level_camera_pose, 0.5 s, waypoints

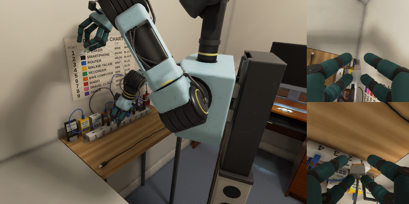R -149 452 770, -39 92 8, -21 0 -98, 27, tips 19 -22 131, 19 22 131, -19 12 132, -19 -13 132. L -240 107 717, -57 78 -26, -78 -41 48, 16, tips 19 16 131, 19 -16 131, -19 -16 131, -19 12 130. Base. Camera 579, 2 42 91, 100 -5 0
R463613442461592508479500402027t500500500i500500500m500500500r500500500 L440527429443578474422459548016t500500500i500500500m500500500r500500500 B500500500

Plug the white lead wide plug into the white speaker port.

R455608446465592516459500409027m500488495r500512496 L435534424455588483411457512016m497510496r501490496 B500500501
